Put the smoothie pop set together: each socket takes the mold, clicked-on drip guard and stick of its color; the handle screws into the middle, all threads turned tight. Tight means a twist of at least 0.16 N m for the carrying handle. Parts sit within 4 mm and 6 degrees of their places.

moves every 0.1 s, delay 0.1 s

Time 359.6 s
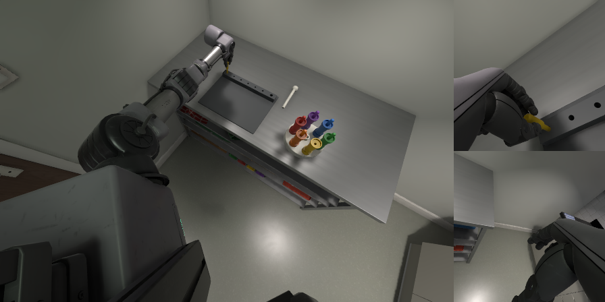C569 R613598167500600500594500535096t515488623i526605624m505606625r484606622l460602603e533526102 L507663443499600500452499412012t515469625i521444625m505440626r489460566l473462559e465608347 E569569

Lt500496499i500501499m500502499
Lt501490498i500502499m500504499r500500499l500500499
Lt501489497m500504498r500500497l500500497
Li500504498m500504498
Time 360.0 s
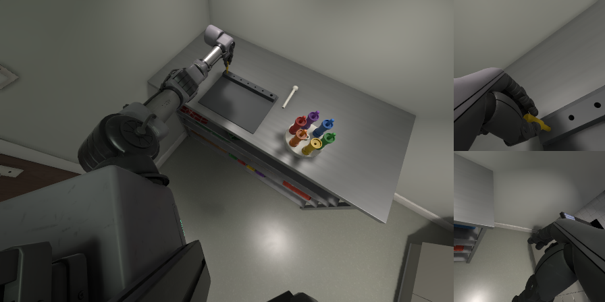C569 R613598167500600500594500535096t515488623i526605624m505606625r484606622l460602603e533526102 L507663443499600500452499412009t515466624i521444626m505441625r489460565l473462558e465608347 E569569

Lt501491497i500506498m500505498r500500497
Lt501489497i499507498m500506498r500500497l500500498
Ll500500498
Lr500500497l500500498
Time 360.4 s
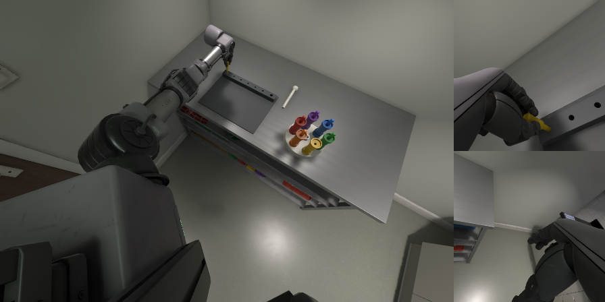C569 R613598167500600500594500535096t515488623i526605624m505606625r484606622l460602603e533526102 L507663443499600500452499412008t515466624i521445625m505442625r489460561l473462555e465608347 E569569

Lr500499497l500499498
L500498500
L500490500m500506497r500499498l500499498
L500479500
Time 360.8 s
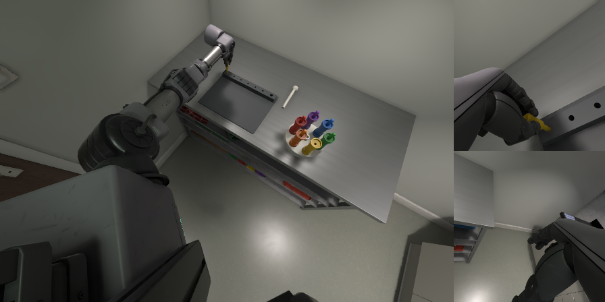C569 R613598167500600500594500535096t515488623i526605624m505606625r484606622l460602603e533526102 L508661443499600500452499412007t515466624i521445626m505442625r488459558l473461553e464608347 E569569

L502466497500502500500
L506459492500503500500r500499499l500499499
L515463480500506500500t501488496i500506497
L525473466499509500500t501486495i499507497m500506497r500499499l500499499
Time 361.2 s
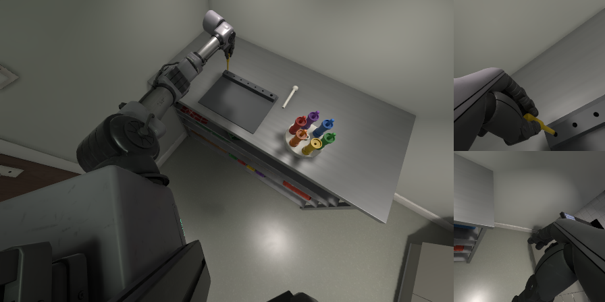C569 R613598168500600500594500535096t515488623i526605624m505606625r484606622l460602603e533526102 L511646439499600501447500415007t515466624i521446625m505442625r488458556l472460551e455605349 E569569

L530482458499511500500t501484495m500507497r500499499
L532483457499512499500i499508497m500508497
L531483458499512499500t502484495m500508496
L532483457499513500500
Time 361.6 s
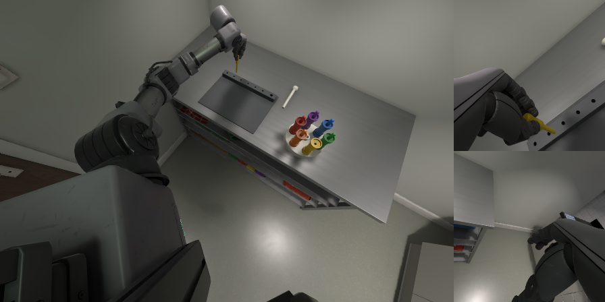C569 R613598167500600500594500535096t515488623i526605624m505606625r484606622l460602603e533526102 L523638421499600500434500425007t515465624i521446625m505442625r488457556l472460551e447605348 E569569

L532483457499514500500
L531484458499514499500
L532484458499515499500
L532484458499516500500
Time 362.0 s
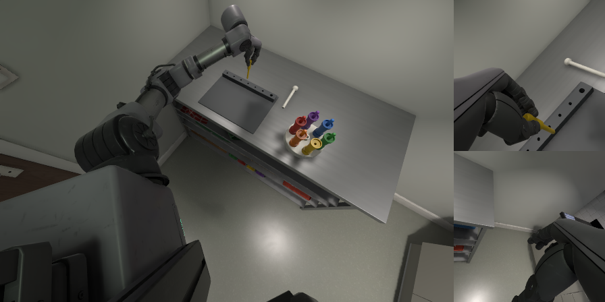C569 R613598167500600500594500535096t515488623i526605624m505606625r484606622l460602603e533526102 L536631402499600500420500440006t515465624i521446625m505442625r488457556l472460551e451609347 E569569

L533484458499516500500t501487496i500506498m500507497
L532486457500515500500t502485495i499507497m500508496
L532487457500515500500t501487496i500506498m500507497
L532489457499516500500t501490497i500505498m500506498
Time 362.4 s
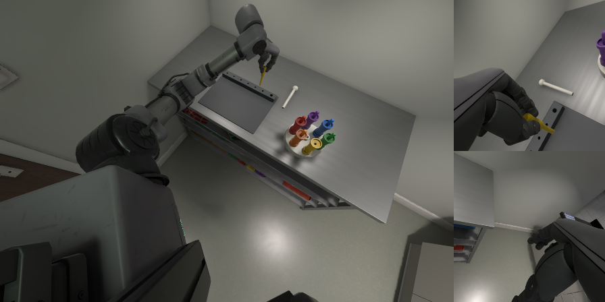C569 R613598167500600500594500535096t515488623i526605624m505606625r484606622l460602603e533525102 L550625383499600501408500460007t515466624i521446625m505442625r488457556l472460551e465616342 E569569

L532490458499516500500
L532491457500516500500m500506497
L533492456500516500500
L532494456499515500500
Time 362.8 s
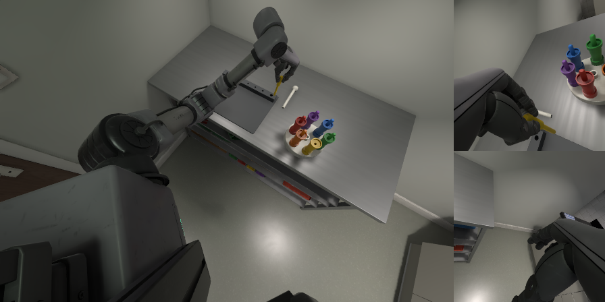C569 R613598167500600500594500535096t515488623i526605624m505606625r484606622l460602603e533525102 L564621364500600501401500484007t515466624i521446625m505442625r488457556l472460551e484622332 E569569

L532496456499515500500
L533497457500515500500
L533497456500515500500
L532497457500514500500
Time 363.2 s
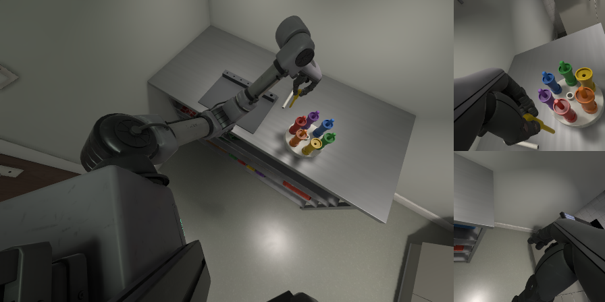C569 R613598167500600500594500535096t515488623i526605624m505606625r484606622l460602603e533525102 L578619344500600500400500506007t515466624i521446625m505442625r488457556l472460551e502623317 E569569

L532499457500513500500
L533500456499513500500
L532503457500512500500
L531507458500511500500
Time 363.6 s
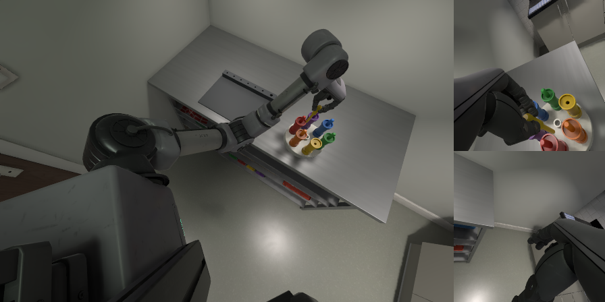C569 R613598168500600500594500535096t515488623i526605624m505606625r484606622l460602603e533525102 L592619325500600500403499526007t515466624i521446625m505442625r488457556l472460551e516620301 E569569

L528516461500510500500
L523523468500509500500
L514524480500507500500
L506520492500504499500
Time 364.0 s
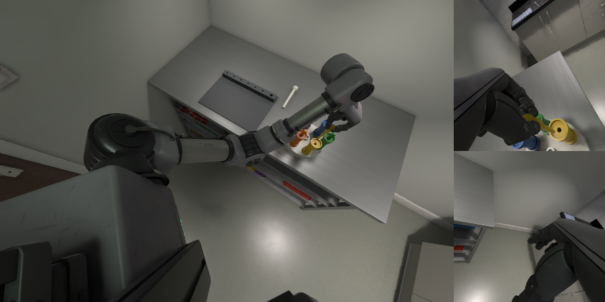C569 R613598167500600500594500535096t515488623i526605624m505606625r484606622l460602603e533525102 L601627311499600500408499539007t515466624i521446625m505442625r488457556l472460551e521620289 E569569

L501511499
L500504500
L501500500500500500500
L500500500
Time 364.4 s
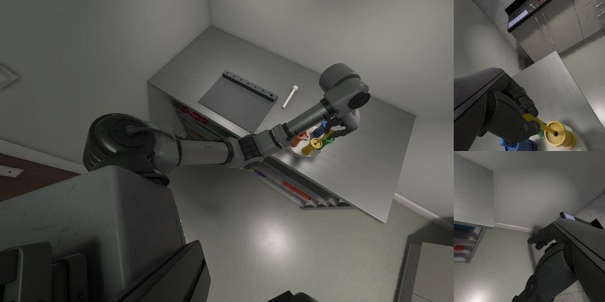C569 R613598167500600500594500535096t515488623i526605624m505606625r484606622l460602603e533526102 L602630311500600500408500540007t515466624i521446625m505442625r488457556l472460551e520621289 E569569

L500500500
L500503500
L499506500501500499500
L499508500502500499500
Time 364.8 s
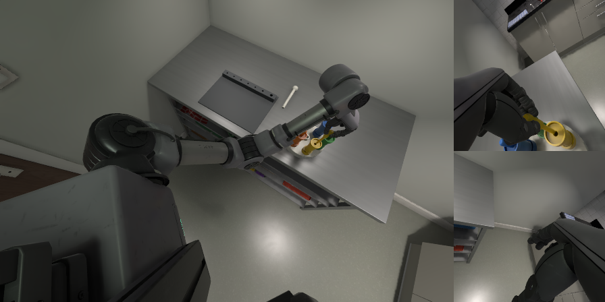C569 R613598167500600500594500535096t515488623i526605624m505606625r484606622l460602603e533526102 L602632311500600501408500540007t515466624i521446625m505442625r488457556l472460551e520622288 E569569

L499509499
L500508499
L500506500
hold
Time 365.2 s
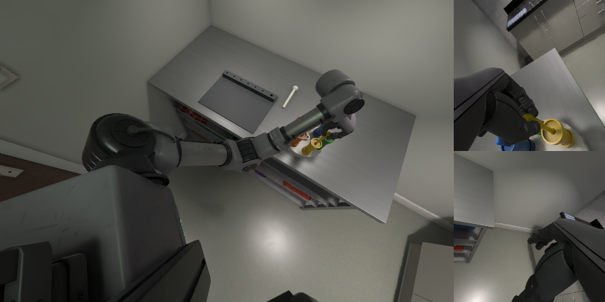C569 R613598167500600500594500535096t515488623i526605624m505606625r484606622l460602603e533526102 L601635311501600502408500540007t515466624i521446625m505442625r488457556l472460551e518623287 E569569

hold
hold
L500506500
L500513500
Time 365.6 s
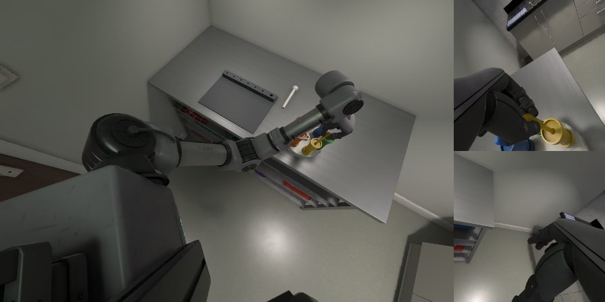C569 R613598167500600500594500535096t515488623i526605624m505606625r484606622l460602603e533526102 L602636311501600502408500540007t515466624i521446625m505442625r488457556l472460551e518624287 E569569

L500520500
L500522500500500499500
L500522500
L500518500
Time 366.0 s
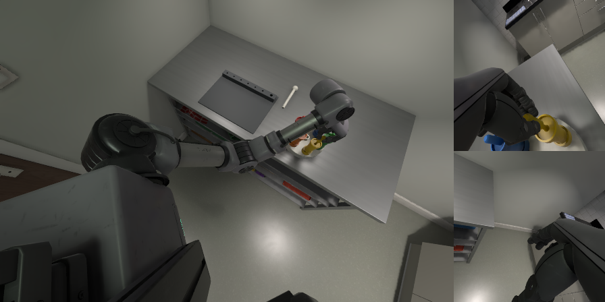C569 R613598167500600500594500535096t515488623i526605624m505606625r484606622l460602603e533526102 L601644311501600502408500540007t515466624i521446625m505442625r488457556l472460551e516626287 E569569

L500512500
L500508500t501492498i500504499m500505498
L500505500t500497499i500501499m500502499
Lt500501500i500499500m500499500
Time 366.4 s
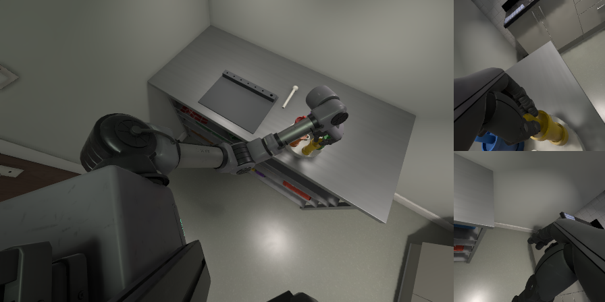C569 R613598167500600500594500535096t515488623i526605624m505606625r484606622l460602603e533526102 L602649311501600502408500540008t515466624i521445625m505441625r488457556l472460551e514628286 E569569

L500501500
Lt500501500i500499500m500499500
Li500499500m500499500
Lt500503500i500497500m500497500
Lt500507500i501491500m500492500r500501503l500501502
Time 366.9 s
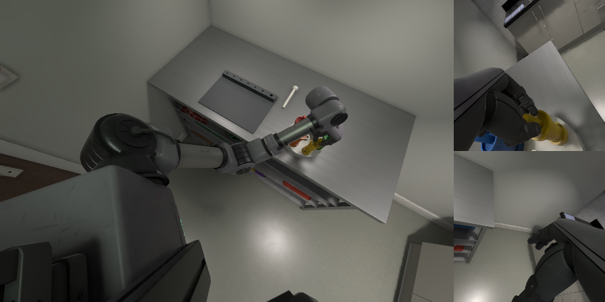C569 R613598167500600500594500535096t515488623i526605624m505606625r484606622l460602603e533526102 L602649311501600502408500540012t515468624i521443625m505439625r488457556l472460551e514628286 E569569

Lt500506500i501490500m500493500r500501505l501502505
Lt500503500m500497500r500501505l501502506
L500498500r500501506l500501505
L500492500r500501505l500500504
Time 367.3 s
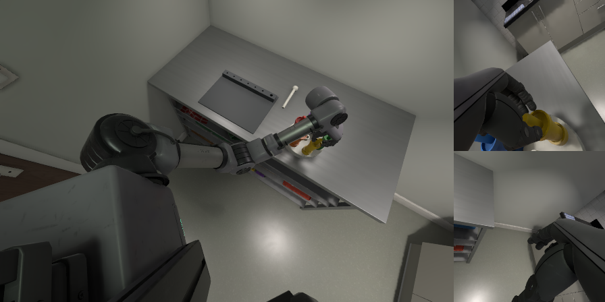C569 R613598167500600500594500535096t515488623i526605624m505606625r484606622l460602603e533526102 L602649311501600502408500540025t515474624i522433625m505433625r488459561l473462557e514628286 E569569

L500485500r500501504
L500476500
L500470500
L500473500r500500501
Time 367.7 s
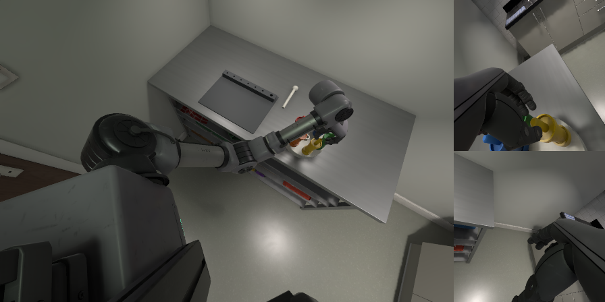C569 R613598167500600500594500535096t515488623i526605624m505606625r484606622l460602603e533526102 L601639311502600502408501540025t515474624i522433625m505434625r489460565l473462559e517625287 E569569

L500483500
L500492500
hold
L500500500
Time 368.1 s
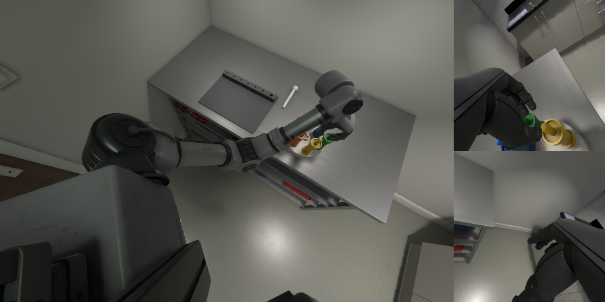C569 R613598167500600500594500535096t515488623i526605624m505606625r484606622l460602603e533526102 L602635311501600502408500540025t515474624i522433625m505434625r489460566l473462559e518624287 E569569

hold
hold
B499505496
B496513488
B494524478
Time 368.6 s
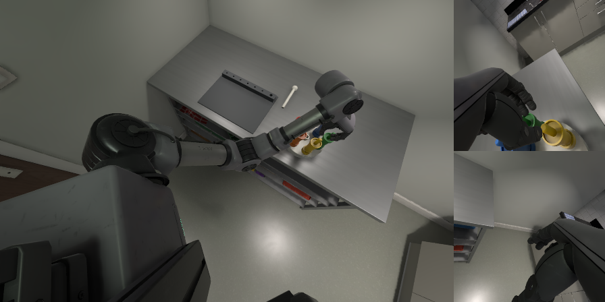C569 R612593175500600500594500535096t515488623i526605624m505606625r484606622l460602603e533521109 L600630318501600502408501539025t515474624i522433625m505434625r489460566l473462559e517619294 E569569

B491533469
B490541462
B488549455
B487555451
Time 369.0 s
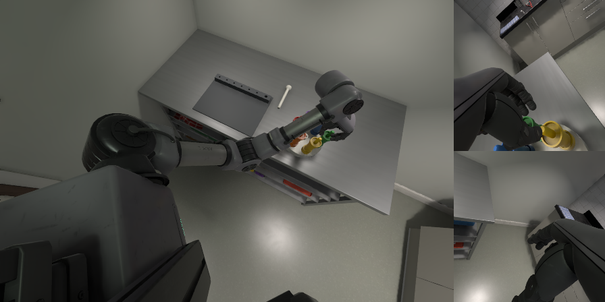C568 R608597174500600500595500532096t515488623i526605624m505606625r484606622l460602603e527525111 L601634318501600502409500542025t515474624i522433625m505434625r489460566l473462559e517623296 E569569

B486561445
B485564442
B485566440
B485565441
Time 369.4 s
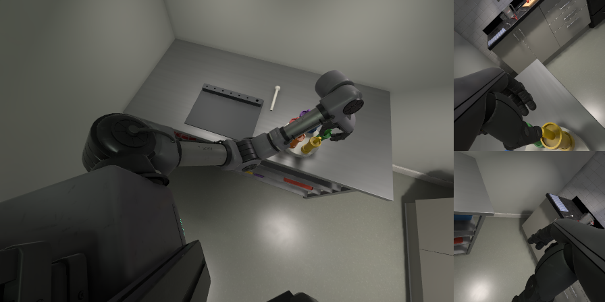C569 R605597175500600500595500532096t515488623i526605624m505606625r484606622l460602603e524525111 L597634318501600502409500542025t515474624i522433625m505434625r489460566l473462559e514622297 E569569

B485565441
B485564442
B486559447
B488554450
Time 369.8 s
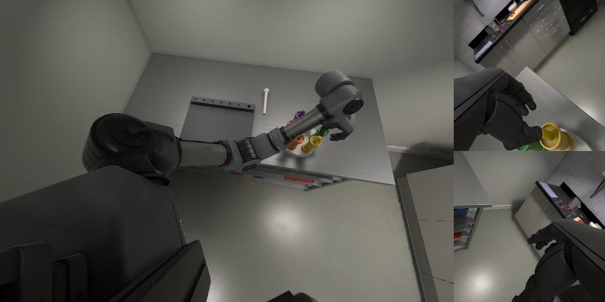C568 R604596175500600500594500533096t515488623i526605624m505606625r484606622l460602603e524525111 L596634318501600502409500542025t515474624i522433625m505434625r489460566l473462559e513622297 E569569

B489547456
B490538464
B492530473
B495521481
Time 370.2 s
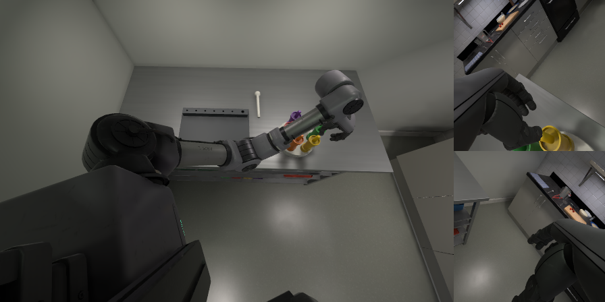C570 R607598172500600500594500533096t515488623i526605624m505606625r484606622l460602603e526527107 L598636315501600502409500541025t515474624i522433625m505434625r489460566l473462559e514624293 E569569

B497512489
hold
hold
hold
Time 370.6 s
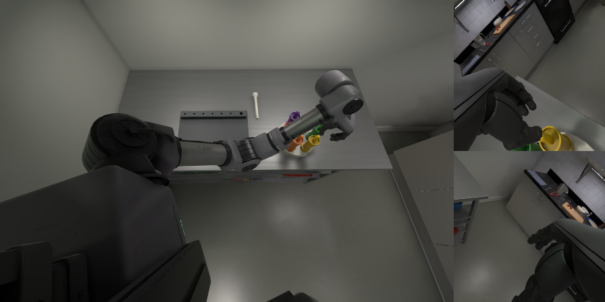C568 R613593177500600500593500537096t515488623i526605624m505606625r484606622l460602603e535521110 L599630320501600502407500538025t515474624i522433625m505434625r489460566l473462559e517619295 E569569

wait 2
Li500498501
Lt500508501i501490502m500508495
Lt500521502i502477503m500520479
Lt500532500i503469500m500522462
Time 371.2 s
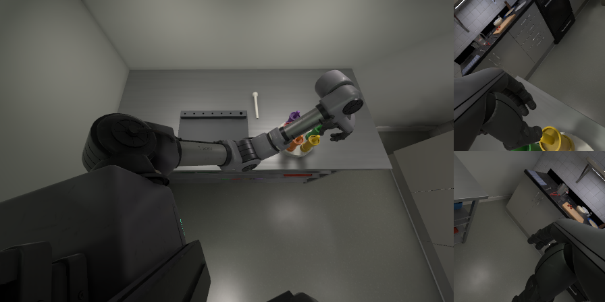C568 R613593177500600500593500537096t515488623i526605624m505606625r484606622l460602603e535521110 L599630320501600502407500538030t515478625i523427627m505439622r489460566l473462559e517619295 E569569

Lt501530497i503473497m500513459
Lm500503473
Lt500509498m500500488
Lm500500495
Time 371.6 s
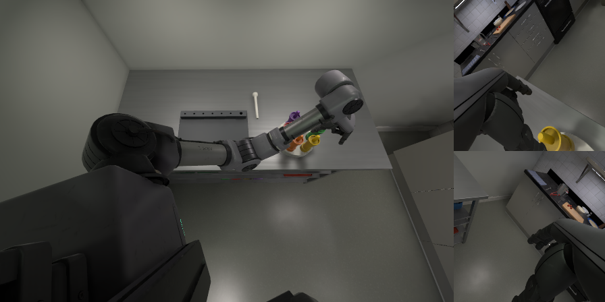C568 R613593177500600500593500537096t515488623i526605624m505606625r484606622l460602603e535521110 L599630320501600502407500538068t515510623i526397625m505456577r489460566l473462559e517619295 E569569

Lm500500498
hold
L499497502t500496502i500503501
L496491506500499500500t500492502i499507501
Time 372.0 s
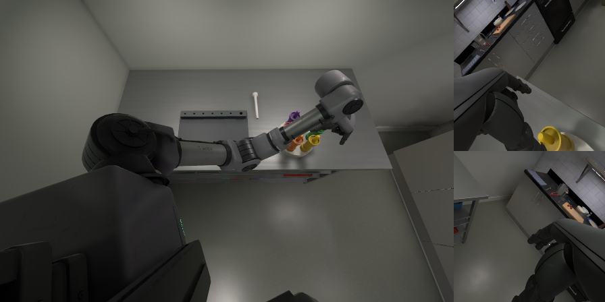C568 R613593177500600500593500537096t515488623i526605624m505606625r484606622l460602603e535521110 L599630320501600502408500538071t515512623i526396625m505457574r489460566l473462559e517618295 E569569

L490490516500497500500t500490501i499510500
L483495529500496500500t500490500i499510499
L476501539500495500500t500489500i499509500
L474505543500493499500t500490500i499509500
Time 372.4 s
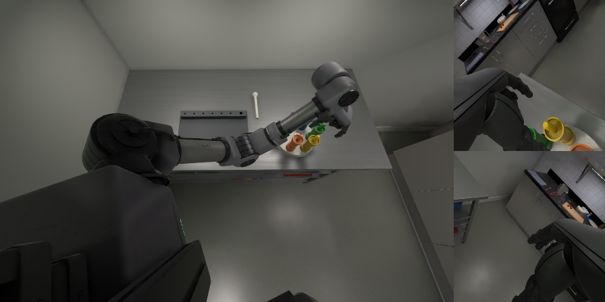C569 R613593177500600500593500537096t515488623i526605624m505606625r484606622l460602603e535521110 L594627329501600502406500534052t515500625i525409625m505457574r489460566l473462559e512620304 E569569

L474508544500492499500t500489500i499510500
L474509544500493499500t500494500i500506500
L474510544500493499500t500495500i500504500m500500499r500500499
L474512543501492500500t500502500i500501500m500500499r500501500
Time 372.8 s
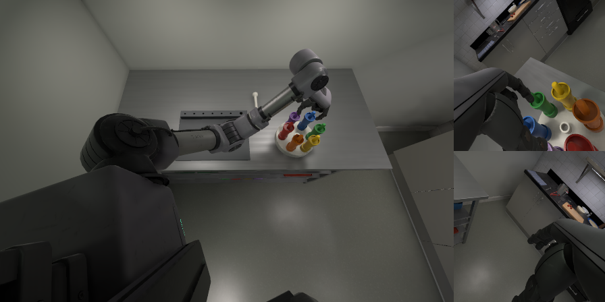C569 R613593177500600500593500537096t515488623i526605624m505606625r484606622l460602603e535521110 L582630348503600503403502523036t515489625i524419626m505457574r489460566l473462559e498623319 E569569

L473515544501491500500t500499500i500504500m500500499
L474516543500491499500t500498500m500500501
L475517541500491499500m500500501
L476519541501491499500t500501500r500499500
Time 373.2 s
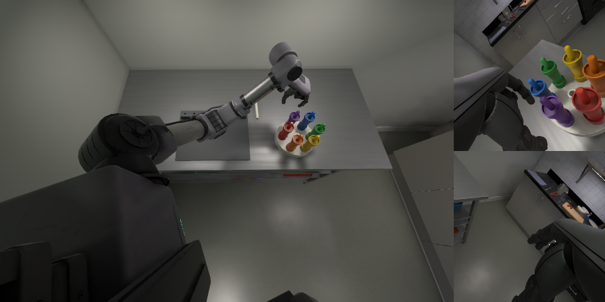C568 R613593177500600500593500537096t515488623i526605624m505606625r484606622l460602603e535521110 L571636367503600503401502511033t515488625i523422626m505457574r489461566l473462559e484623331 E569569

L475522541501491499500t500494499i499507499m500500499r500499499l500500499
L475523541500491499500t499500500i500500499m500500499r500499500l500501500
L476524539500492499500t500499500i500499500m500500499
L477525538501492499500t500500501m500500501r500500501l500500501
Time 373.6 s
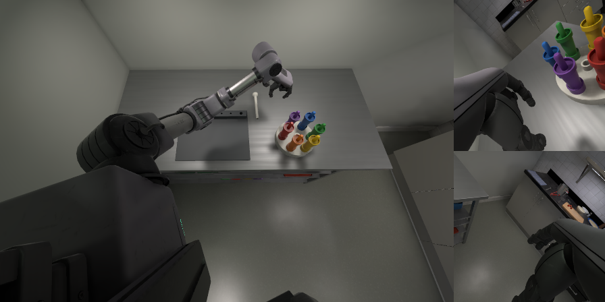C568 R613593177500600500593500537096t515488623i526605624m505606625r484606622l460602603e535521110 L560646384503600504400504497029t515485624i523425625m505456574r489460566l473463559e471621338 E569569

L476526538501492499500t500499500i500498501m500500501
L477526539501493499500
L478525537501494500500
L479524535501494500500
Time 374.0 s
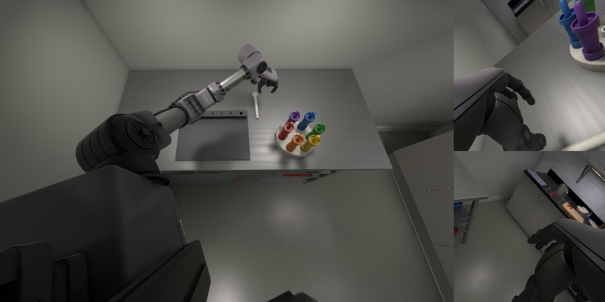C568 R613593177500600500593500537096t515488623i526605624m505606625r484606622l460602603e535521110 L550657401504600505401505486030t515485625i523422626m505457574r489460566l473462560e466618342 E569569

L482522529501495500500
L488518520500497500500
L495512509500498500500
L499506502
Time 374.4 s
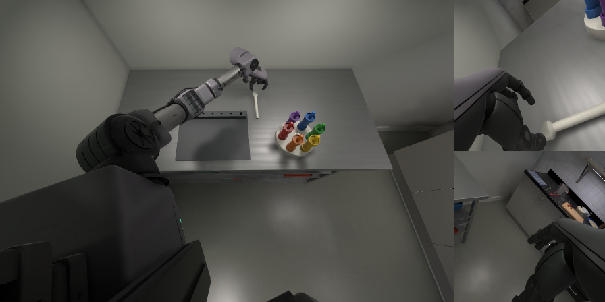C568 R613593177500600500593500537096t515488623i526605624m505606625r484606622l460602603e535521110 L544666412504600505402505480030t515485624i523422626m505456574r489460566l473462560e467616344 E569569

hold
hold
hold
L500506501
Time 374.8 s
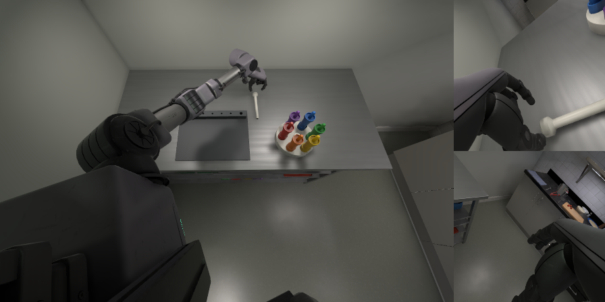C568 R613593177500600500593500537096t515488623i526605624m505606625r484606622l460602603e535521110 L543667412504600505402505480030t515485624i523422626m505456574r489460566l473462560e467616344 E569569

L500513501501500500500
L501520501
L500522501t500498500i500503500
L501518500t500495500i499506500
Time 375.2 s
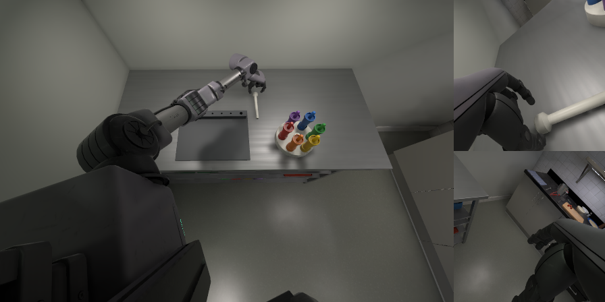C569 R613593177500600500593500537096t515488623i526605624m505606625r484606622l460602603e535521110 L544674413504600506402505480030t515484624i523423626m505456574r489460566l473462560e471617342 E569569

L500514500t500495500
L500507500t500495500i499506500
Lt500496500i499507500
Lt500496500i499507500
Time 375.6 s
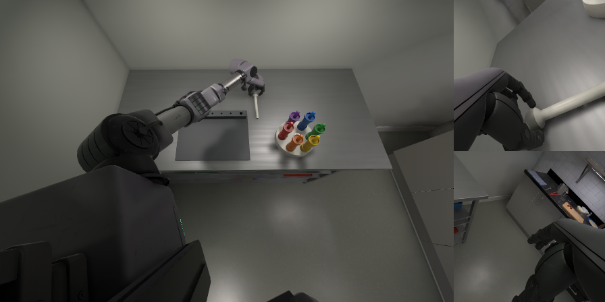C569 R613593177500600500593500537096t515488623i526605624m505606625r484606622l460602603e535521110 L544678413504600506402505480020t515479625i522431626m505456574r489460566l473462560e473617342 E569569

Lt500496500i499507500
Lt500495500i499507500
Lt500497499i499504498m500500499r500500499l500500499
Li500503498m500500498r500500498l500500498
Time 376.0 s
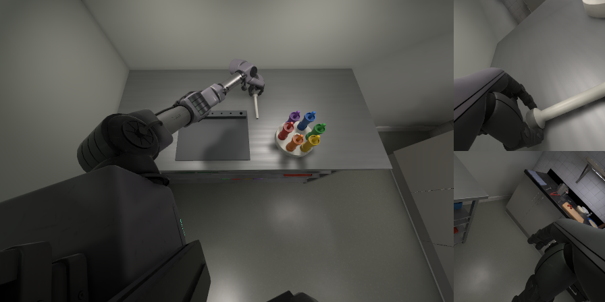C568 R613593177500600500593500537096t515488623i526605624m505606625r484606622l460602603e535521110 L544678413504600506402505480016t515477625i522435627m505456574r489460566l473462560e472617342 E569569

Lm500500497r500500497
Ll500500498
hold
L500499500
L500493500
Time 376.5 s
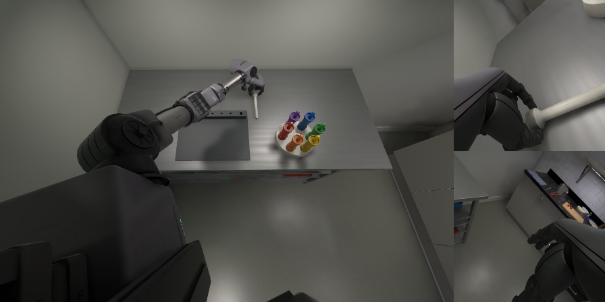C568 R613593177500600500593500537096t515488623i526605624m505606625r484606622l460602603e535521110 L544678413504600506402505480017t515477624i522435625m505456571r489460563l473462557e472617342 E569569

L500486501
L500476501
L500467500
L500459500500501500500
